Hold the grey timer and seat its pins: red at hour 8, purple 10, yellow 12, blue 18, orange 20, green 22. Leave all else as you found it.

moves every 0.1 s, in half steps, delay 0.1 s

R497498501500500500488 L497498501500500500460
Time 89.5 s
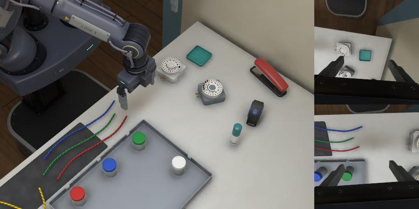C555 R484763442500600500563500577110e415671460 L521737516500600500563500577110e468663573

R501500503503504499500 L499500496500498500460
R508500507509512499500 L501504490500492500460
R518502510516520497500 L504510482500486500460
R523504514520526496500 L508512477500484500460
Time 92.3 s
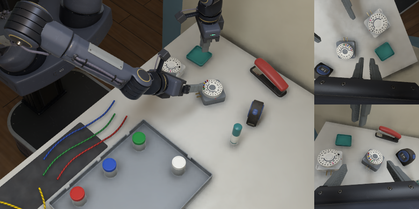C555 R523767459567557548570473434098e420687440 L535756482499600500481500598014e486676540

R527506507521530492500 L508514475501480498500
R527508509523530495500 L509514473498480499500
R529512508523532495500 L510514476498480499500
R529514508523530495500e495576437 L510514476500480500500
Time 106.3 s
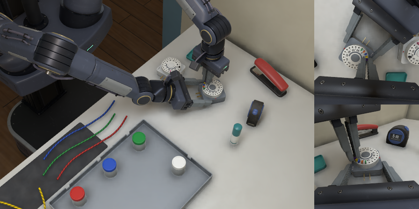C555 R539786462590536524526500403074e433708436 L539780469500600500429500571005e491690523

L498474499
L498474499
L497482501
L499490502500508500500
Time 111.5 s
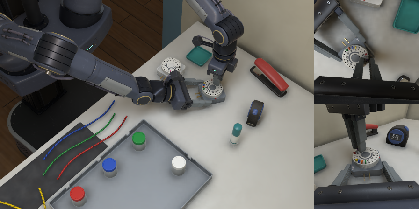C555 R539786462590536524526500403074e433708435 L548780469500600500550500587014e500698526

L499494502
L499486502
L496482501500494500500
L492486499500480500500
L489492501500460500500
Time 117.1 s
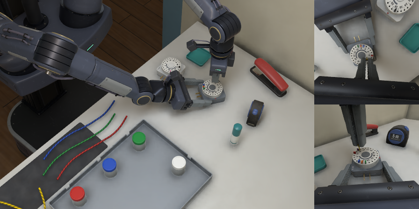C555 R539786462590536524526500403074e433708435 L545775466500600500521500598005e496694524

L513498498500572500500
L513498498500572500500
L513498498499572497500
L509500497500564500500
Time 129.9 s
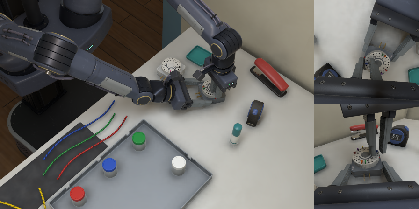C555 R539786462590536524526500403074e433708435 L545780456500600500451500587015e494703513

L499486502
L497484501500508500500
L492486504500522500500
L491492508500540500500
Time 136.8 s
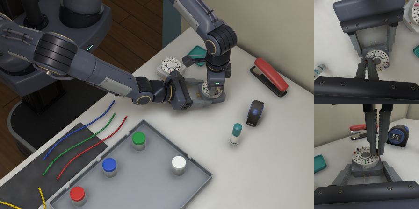C555 R539786462590536524526500403074e433708435 L541777456500600500503500600005e494699516

hold
L497500501
hold
L497500501
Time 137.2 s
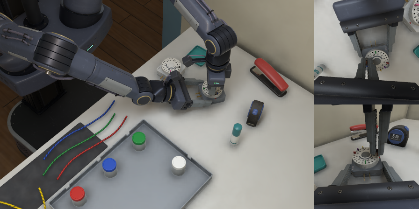C555 R539786462590536524526500403074e433708435 L541777456500600500503500600005e495700517

L497502501
hold
L497502501
hold
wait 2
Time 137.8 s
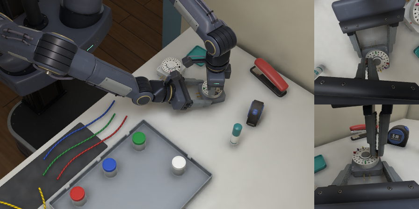C555 R539786462590536524526500403074e433708435 L541778456500600500503500600005e495700517

L499504502500498500500
L499510502500496500500
L499516502
L499516502
hold
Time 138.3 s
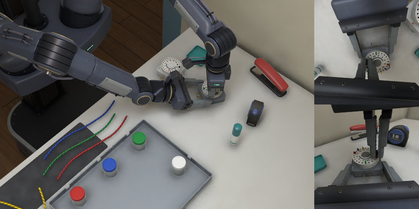C555 R539786462590536524526500403074e433708435 L541779456500600500501500600005e495700516

hold
L497502501
L497498501
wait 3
L499498502500500500510
L499498502500500500509
hold
hold
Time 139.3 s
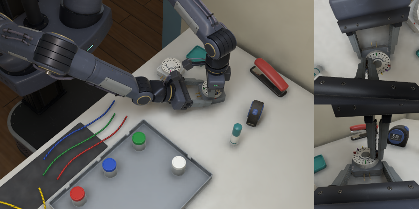C555 R539786462590536524526500403074e433708436 L541780456500600500501500600005e495701516

hold
hold
L498494499
L498486499
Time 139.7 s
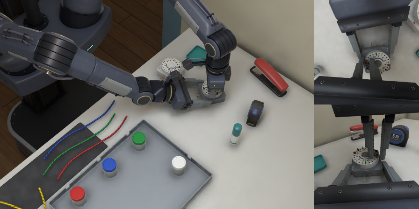C555 R539786462590536524526500403074e433708435 L542780456500600500501500600014e495701516

L495484503500508500500
L494486504500522500500
L491492508500542500500
L490496511500560500500
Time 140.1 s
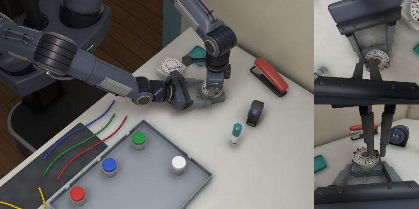C555 R539786462590536524526500403074e433708435 L541778456500600500512500599014e495700517

L487498513500568500500
L489500513500572500500
L487500513500574500500
L487498513500572500500
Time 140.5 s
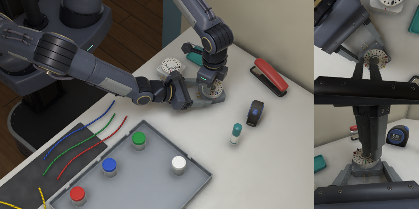C555 R539786462590536524526500403074e433708435 L539778459500600500557500582014e496697520

L487498515500574500500
L487500513500572500500
L490498511500566500500
L491498508500548500500
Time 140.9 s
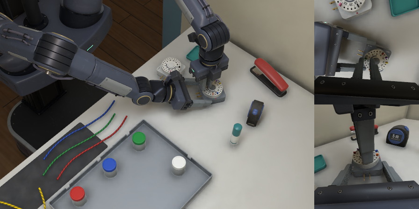C555 R539786462590536524526500403074e433708435 L537778461500600500591500542014e497695524

L492504506500530500500
L495510503
L497512501500504500500
L499510502
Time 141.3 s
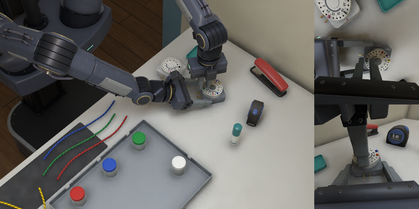C555 R539786462590536524526500403074e433708435 L536779462500600500597500524014e498695526

hold
L497500501
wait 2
L498498499500500500486
hold
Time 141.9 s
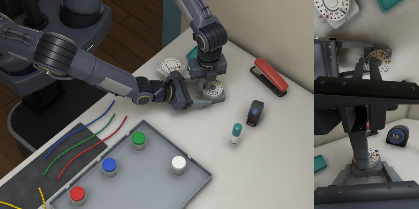C555 R539786462590536524526500403074e433708435 L536780462500600500597500524014e498695526

hold
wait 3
L497498501
L497492501
L497484501
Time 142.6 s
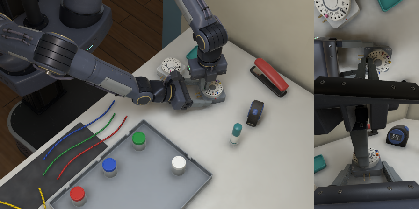C555 R539786462590536524526500403074e433708435 L536780462500600500597500524005e498696526

L497476501
L497472501
L497478501
L500486500500498500500
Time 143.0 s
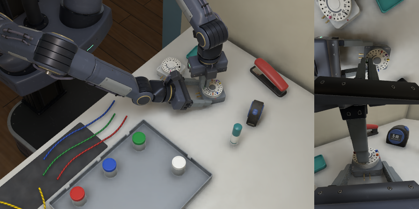C555 R539786462590536524526500403074e433708435 L536777462500600500597500524005e497694527

L501492498500484500500
L502496494500468500500
L505500491500450500500
L506500487501436498500
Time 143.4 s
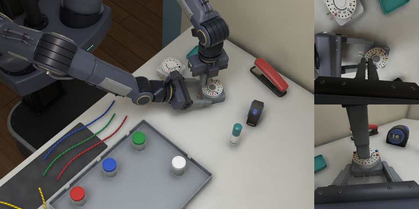C555 R539786462590536524526500403074e433708435 L536775461499600500594501535005e497694526

L507498485501430498500
L507498485500430500500
L506498489500444500500
L503500492500460500500
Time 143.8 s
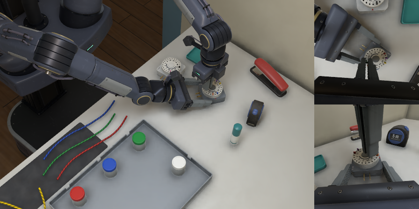C555 R539786462590536524526500403074e433708435 L538775458500600500567500575005e495696521

L501504498498480499500
L499508502
L499508502
L500504500500500500500
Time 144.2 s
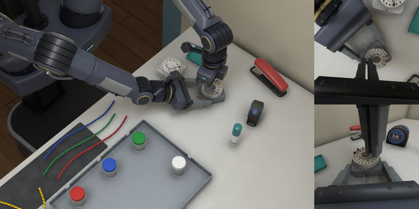C555 R539786462590536524526500403074e433708435 L539776458500600500551500586005e495697520

L499502502
L497500501
hold
hold
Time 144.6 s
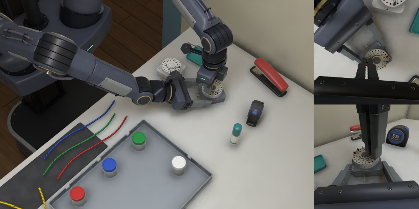C555 R539786462590536524526500403074e433708435 L539777457500600500551500586005e495697520

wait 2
L500500500
hold
L497502501
hold
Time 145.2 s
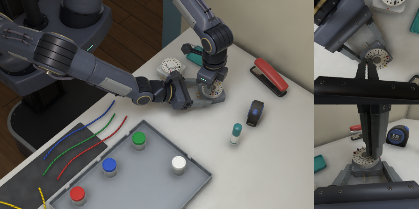C555 R539786462590536524526500403074e433708435 L539777457500600500551500586005e495697519

L497502501
L499502502
hold
hold
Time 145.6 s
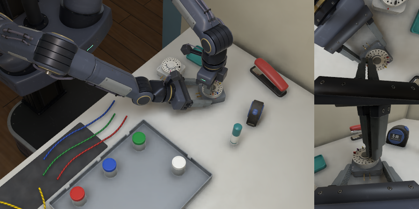C555 R539786462590536524526500403074e433708435 L539778457500600500551500586005e495697519

hold
L497504501
L497510501
L498516499
L499516502
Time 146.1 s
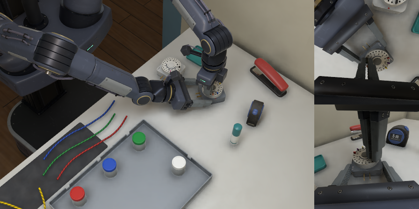C555 R539786462590536524526500403074e433708435 L539779457500600500551500586005e495698519

L499512502500498500500
hold
L497502501
L497500501
L497498501
hold
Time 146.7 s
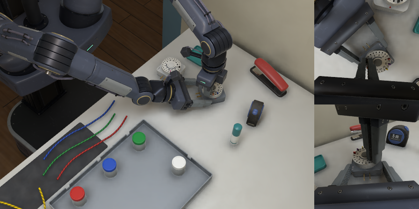C555 R539786462590536524526500403074e433708435 L539780457500600500551500586005e495698519

hold
R497498501500500500524 L497498501500500500510
L497498501500500500509
hold
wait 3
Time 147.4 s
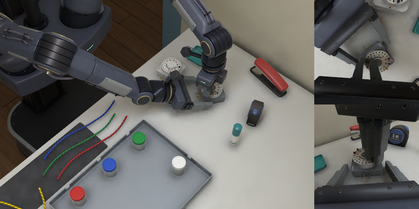C555 R539786462590536524526500403097e433708436 L539780457500600500551500586014e495698519

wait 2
R500490500 L497486501
R500472500 L497464501
R494452500 L500438500
R485440499 L502416501
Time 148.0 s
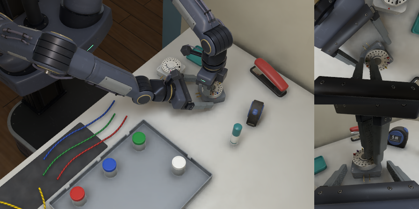C555 R539784462590536524526500403098e432706435 L539777457500600500551500586014e495697519

R476434496 L505406504
R466436493 L509404505
R466446493 L511416506
R473460493 L509438503
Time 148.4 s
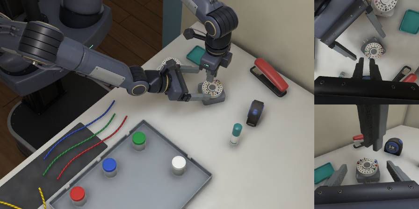C555 R534771461590536524526500403098e425697435 L540759458500600500551500586014e493694520

R484476499 L504468501
L499486502
hold
hold
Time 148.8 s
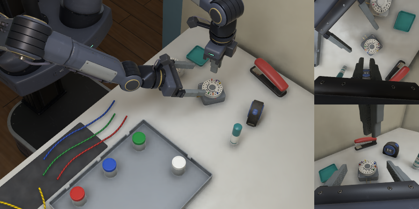C555 R531766460590536524526500403098e420692434 L542750458500600500551500586014e492694519

hold
hold
L499498502
hold
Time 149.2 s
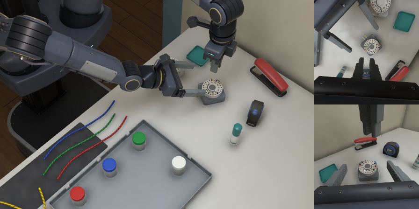C555 R531766460590536524526500403098e420692434 L542750458500600500551500586014e492694519

hold
hold
hold
hold
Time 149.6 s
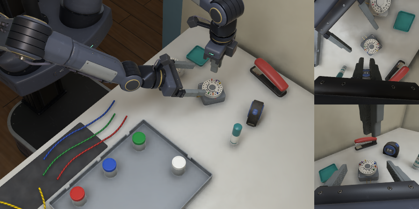C555 R531766460590536524526500403098e420692434 L542750458500600500551500586014e492694519

done
